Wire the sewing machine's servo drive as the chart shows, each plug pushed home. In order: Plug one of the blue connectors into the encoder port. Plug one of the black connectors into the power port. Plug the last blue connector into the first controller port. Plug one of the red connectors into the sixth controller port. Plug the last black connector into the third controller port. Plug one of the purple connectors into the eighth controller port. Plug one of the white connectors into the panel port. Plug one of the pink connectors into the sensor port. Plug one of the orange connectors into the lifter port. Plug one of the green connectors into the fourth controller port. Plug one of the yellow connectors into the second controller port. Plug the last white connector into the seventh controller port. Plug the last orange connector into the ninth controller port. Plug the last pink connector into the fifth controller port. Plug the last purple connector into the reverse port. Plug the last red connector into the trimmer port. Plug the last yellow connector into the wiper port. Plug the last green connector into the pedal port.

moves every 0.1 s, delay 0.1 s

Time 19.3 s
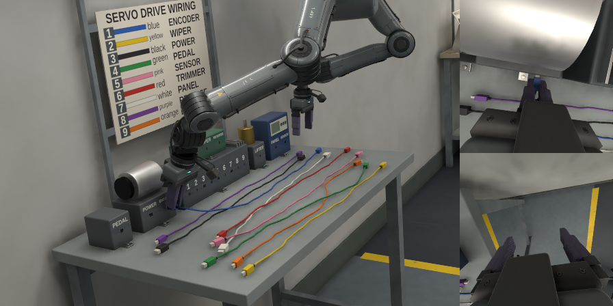C515 R554642818492600504555501584094e644566800 L446634630467591523557500582013e538549629

L489499508503500504500
L487499509503500504500
hold
L491499506
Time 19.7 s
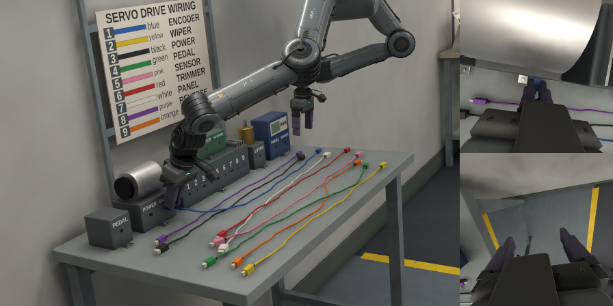C515 R554642818492600504555501584094e644566800 L445635631465590525557499582013e538550630

L496499502500499501500
L501499499499499500500
L501499498499500500500
hold
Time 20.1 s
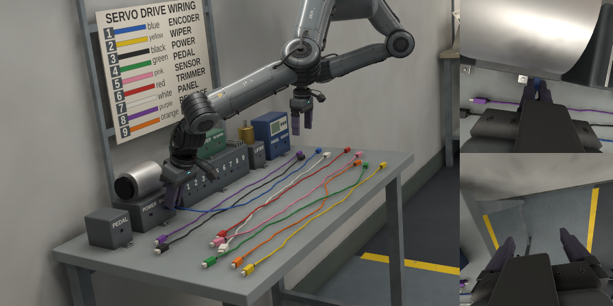C515 R553642819491600504555501584094e644566800 L445635631465590524557500582013e538550629

L501499499
hold
L501499499500500500510
L501499499500500500506
hold
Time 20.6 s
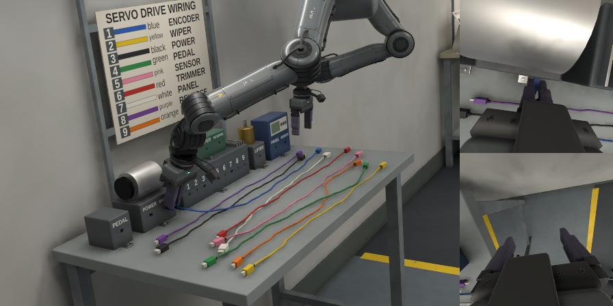C515 R553641819491600504555501584094e644566800 L445635631465590524557500582013e538550629

hold
L502499498
L504495497
L507490493500499500500
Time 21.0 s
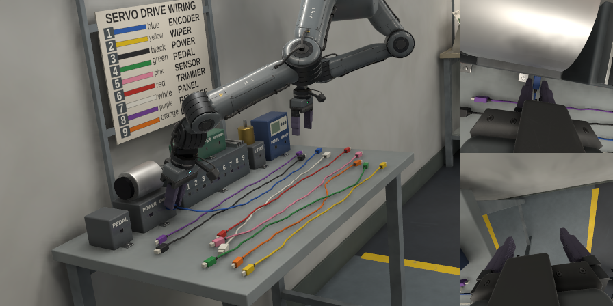C515 R553642819492600504555501584094e644566800 L446634630465590524557500582019e539549629

L510487487500496499500
L509486483500493500500
L505489481500488500503
L500493480500484500504
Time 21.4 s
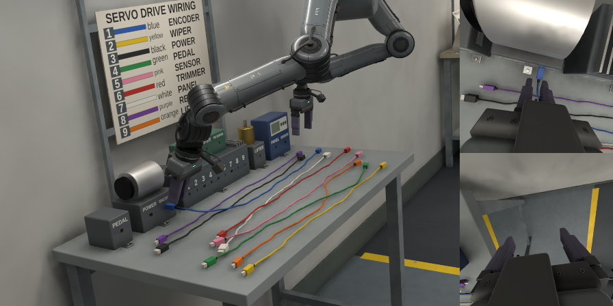C515 R553642818492600504555501584094e644566800 L450629625464591522552500586019e545547625

L497496481500483500500
L496497482500482500505
L496498483500482500500
L495499483500483500500
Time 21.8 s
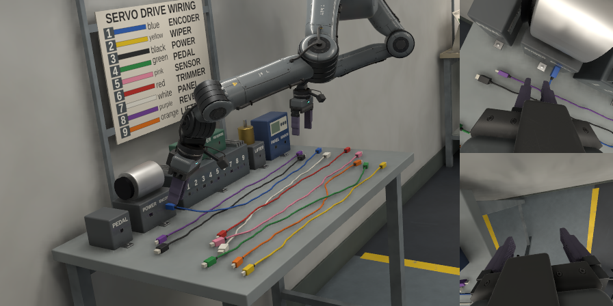C515 R553642819491600504555501584094e644566800 L449626617459591512528500596024e548548625

L495500484500483500500
L495500485500482500503
L495500485500482500500
L495500484499483500500
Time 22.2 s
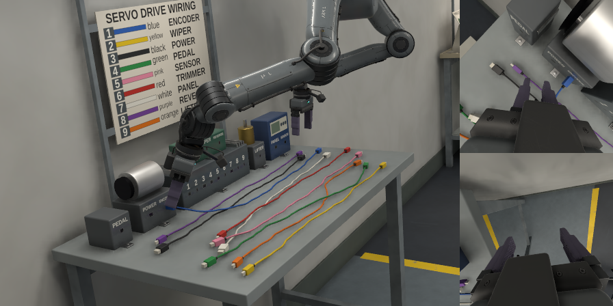C515 R553642819492600504555501584094e644566800 L448626609458591501501499600027e549550626

L495501484499483500500
L495502485500482500500
L496502486500482500500
L496501485500483500503
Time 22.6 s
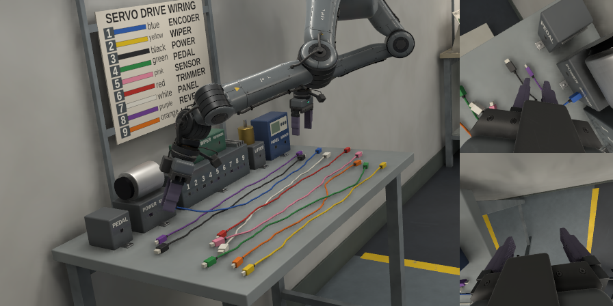C515 R553642819492600504555501584094e644566800 L446627602459591489474500596027e547552629

L496502484500483500500
R500500500 L495504484499483500500
L496505485499483500500
L497505485500482500500
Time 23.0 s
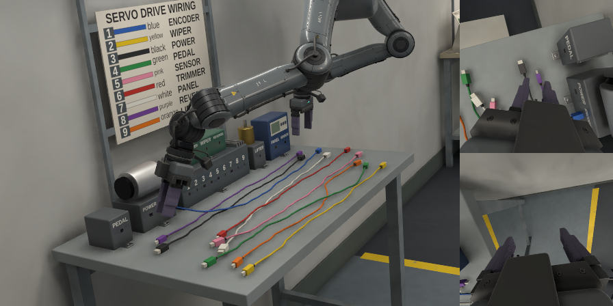C515 R553642819491600504555501584094e644566800 L444628595464591479449500586030e543554631

L497507484500483500500
L496509484499484500500
L497509486499486500500
L498509489500489500500
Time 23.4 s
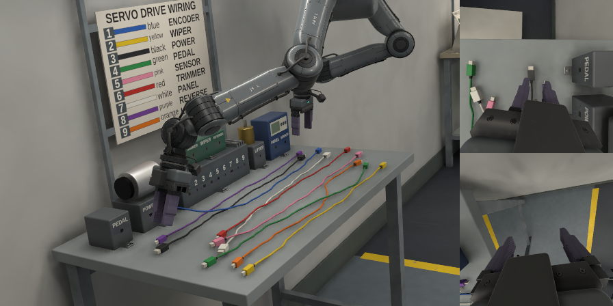C515 R553642819491600504555501584094e644566800 L443631588471591470428500569030e537554634

L499508492500493500500
L500507494500496500500
L500506496
L500504497
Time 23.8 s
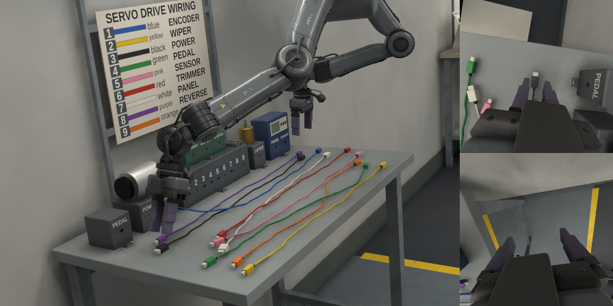C515 R553642819491600504555501584094e644566800 L443635584475591467420500560030e532553636

hold
L499500500
hold
hold
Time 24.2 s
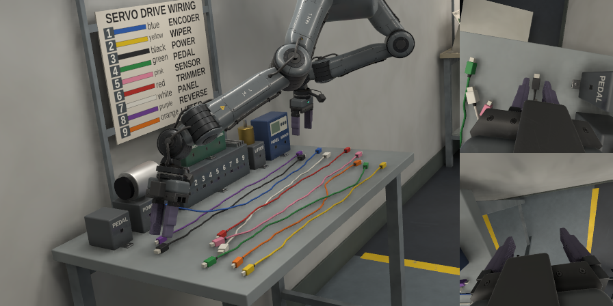C515 R553642819492600504555501584094e644566800 L443636583475591466420500560030e531553636

L500505501500498500500
L500511502499496500500
L500514502499497500500
L500514501500498501500
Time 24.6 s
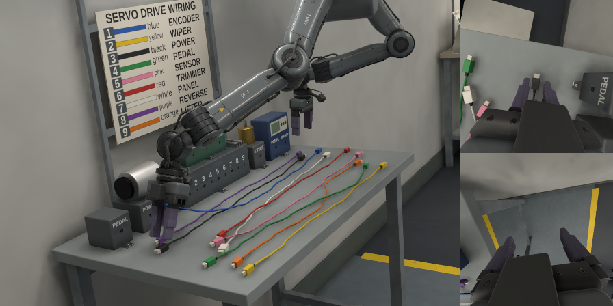C515 R553642818492600504555501584094e644566800 L443638584476591465418500557030e530553637

L500511500
L501507500
L500503500
hold
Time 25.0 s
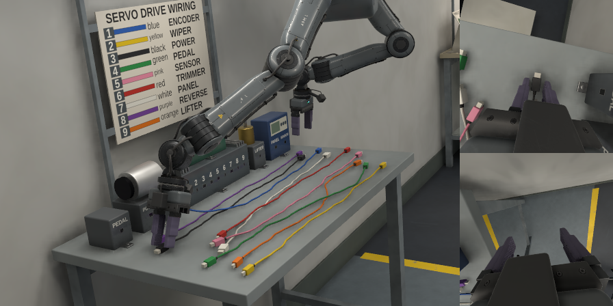C515 R553642819492600504555501584094e644566800 L443643584476590465417500556030e528554639

hold
L500500500500500499470
hold
L500500500
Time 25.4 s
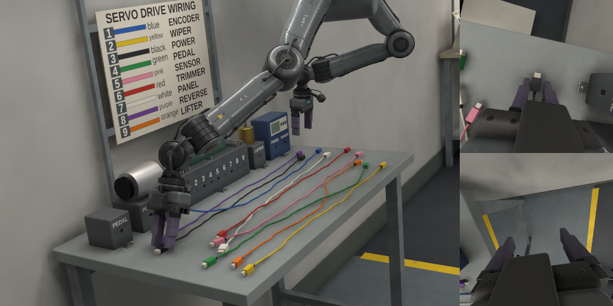C515 R553642819492600504555501584094e644566800 L443643584476591465417500556030e527553639

hold
hold
hold
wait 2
L500493500
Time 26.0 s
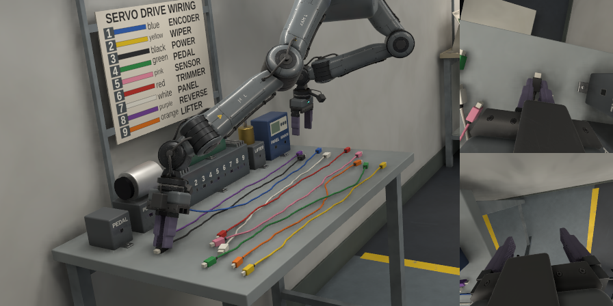C515 R553642819492600504555501584094e644566800 L443643584477591465417500556017e527553639

L500485501
L500481501500505500500
L499481501500511500500
L499481501500515500500
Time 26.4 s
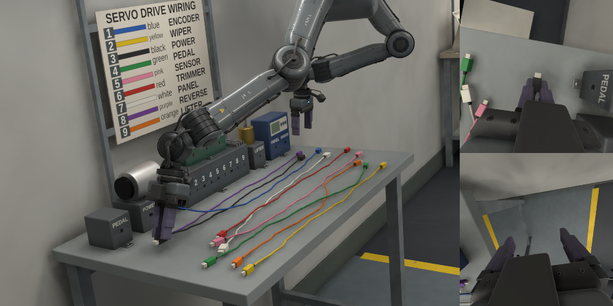C515 R553642819492600504555501584094e644566800 L443637584475591466420500561017e531554637

L499482503500517500500
L499483504501518500500
L500485505501518500500
L501486507500517500500
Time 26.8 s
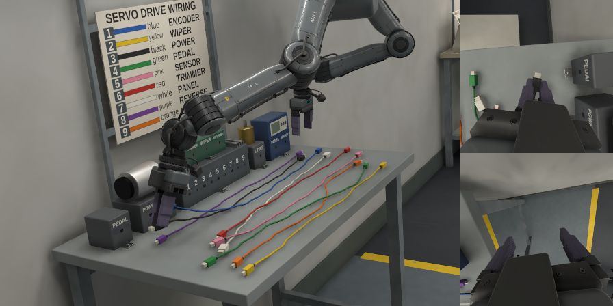C515 R553642819492600504555501584094e644566800 L442629586467591474439500579017e536552632

L502488509500517500500
L503491511501518500500
L504493512501518500500
L504495513500518500500
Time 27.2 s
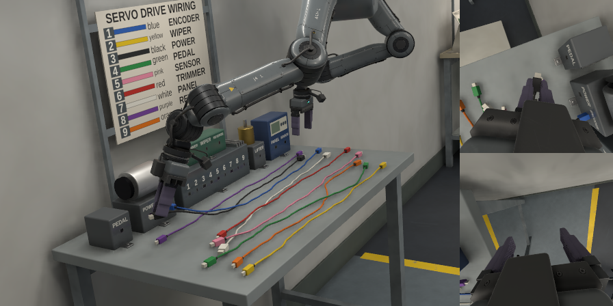C515 R553642819492600504555501584094e644566800 L443624590461591484463500593017e541550628

L504497514500518500500
L506500515500518500500
L506501514500517500500
L505502514501517500500
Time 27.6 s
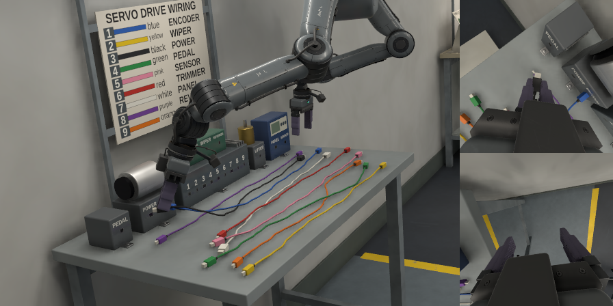C515 R553642819492600504555501584094e644566800 L445623597458590495490501599017e544548626

L504503514501518500500
L503504515500518500500
L502506515500518500500
L501507515500517499500
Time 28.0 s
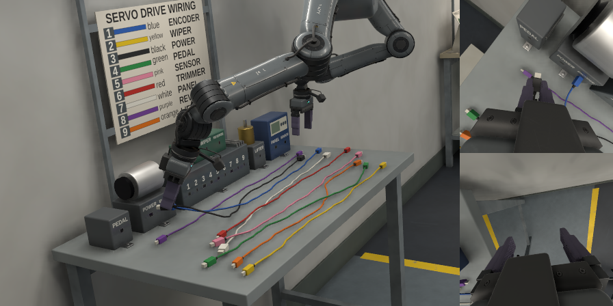C515 R553642819492600504555501584094e644566800 L446625603458590507517500598017e544546624

L499508515500517499500
L498510514500518500500
L497511513500517500500
L496511511500514500500
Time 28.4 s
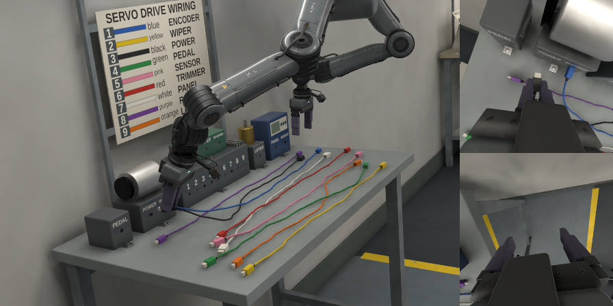C515 R553642819492600504555501584094e644566800 L446629610462591518544500590017e538544625

L495510510500511500500
L495510508500507500500
L495509507500504500500
L496506505
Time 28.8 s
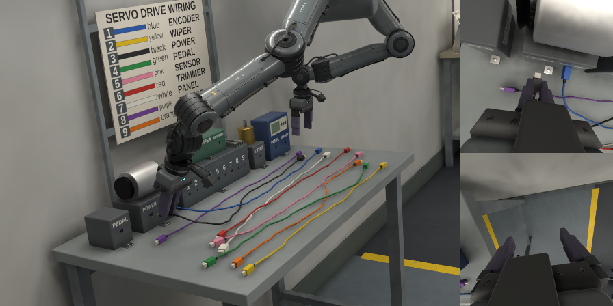C515 R553642819491600504555501584094e644566800 L443634614465591524556500583017e529543628

L497504502
hold
hold
hold
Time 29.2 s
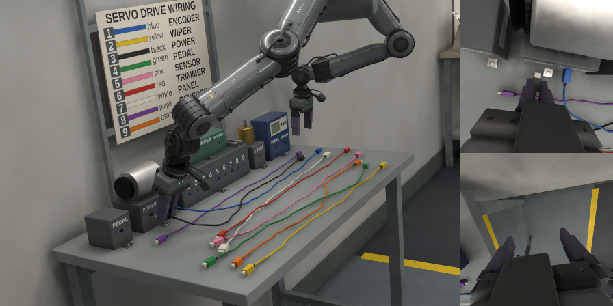C515 R553642819492600504555501584094e644566800 L442635615465591524557500582017e526543630

L497500501
L493499503
L492500504
L493500504
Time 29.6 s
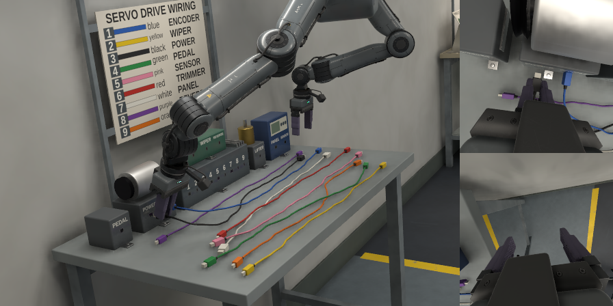C515 R553642819491600504555501584094e644566800 L440635615465591524557500582017e524542631

L494500504
L494500504
L494499505
L493498505
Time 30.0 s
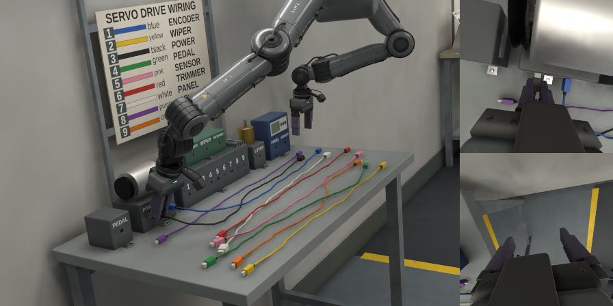C515 R553642819492600504555501584094e644566800 L438635617465591524557500582017e520542633

L493498505
hold
L495498504
hold
hold
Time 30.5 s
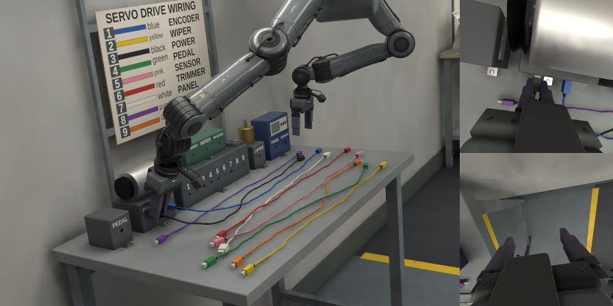C515 R554642818492600504555501584094e644566800 L437635617466591523557500582017e519541634

L492499506502501503500
L490499507503501504500
L489499509
L488499510502500503500
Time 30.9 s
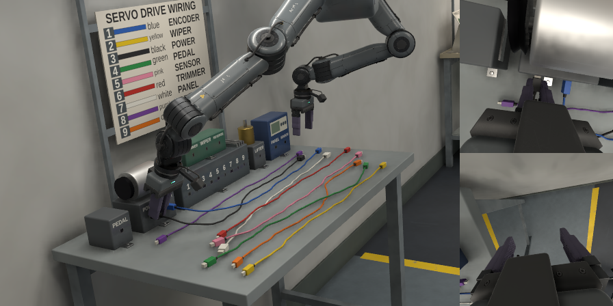C515 R554642818492600504555501584094e644566800 L437635617465590525558500582017e518541635

L489499509502500503500
L492499507
L496499503500500501500
L501499500499500499500
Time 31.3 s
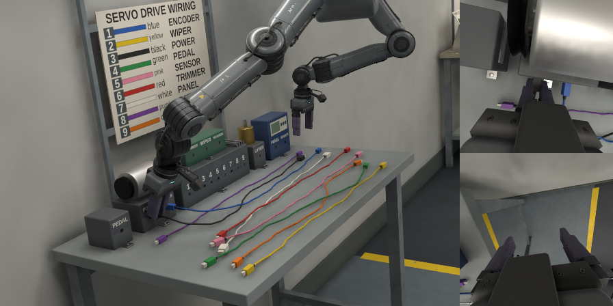C515 R554642818492600504555501584094e644566800 L436635618465590525557500582017e517541635

L502500499
hold
L501500500500500500500
hold
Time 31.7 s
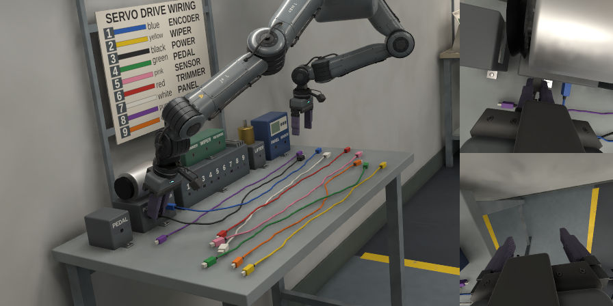C515 R553642819492600504555501584094e644566800 L436635618465591524557500582017e518541635

hold
L501500499500500500510
L502500499500500500506
hold
hold
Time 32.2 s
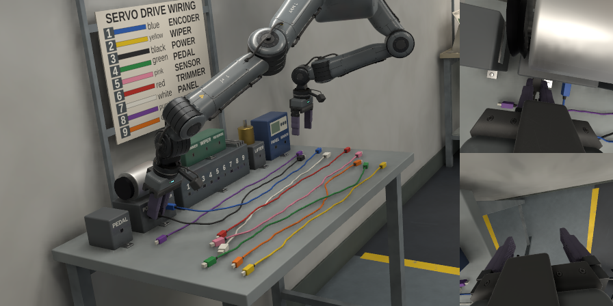C515 R553642819491600504555501584094e644566800 L436635618465590524557500582017e519541634

L501498499
L502493498
L505488496
L507488495
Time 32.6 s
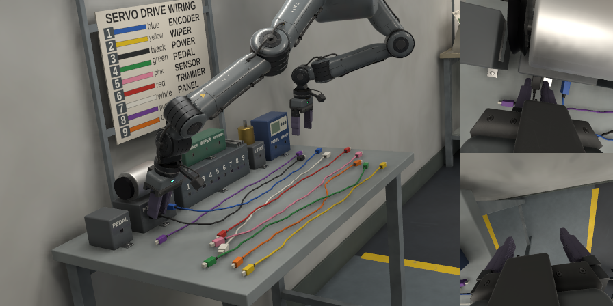C515 R553642819491600504555501584094e644566800 L437634617465591524557500582023e520542633

L506490496
L502494498
hold
hold
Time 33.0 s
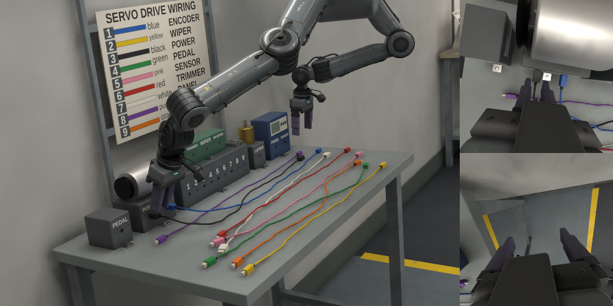C515 R553642819492600504555501584094e644566800 L439629616465591524557500582023e525541629

hold
L501500500
hold
R500498500 L500498500
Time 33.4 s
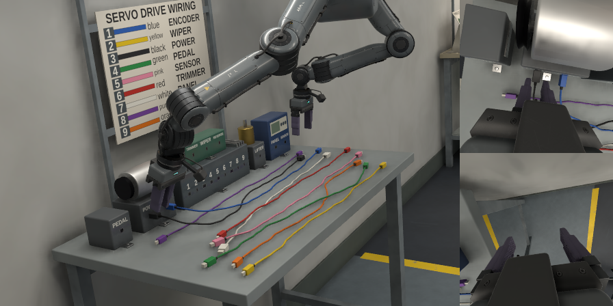C515 R553642819492600504555501584094e644566800 L439629616465591524557500582023e525541629

R500491500e500492500 L500491500e499491500
R500483500e500483499 L500483500e499482500
R500478500e500479500 L499477500e500478500
R500476500e501479502 L500476500e501479499
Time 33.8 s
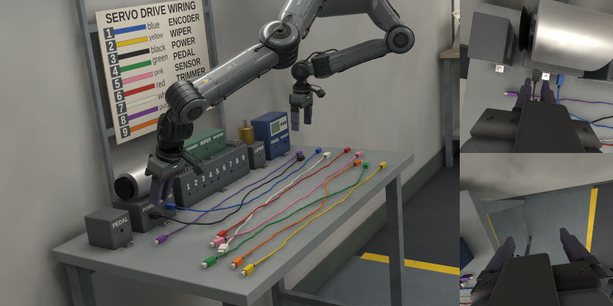C515 R553636819491600504555501584094e644562800 L439624616465591524557500582023e526537629

R500477500e501479501 L501477500e501479499
R500482500e499480499 L500482500e499480501
R500490500e499485498 L500490500e497485503
L500497501
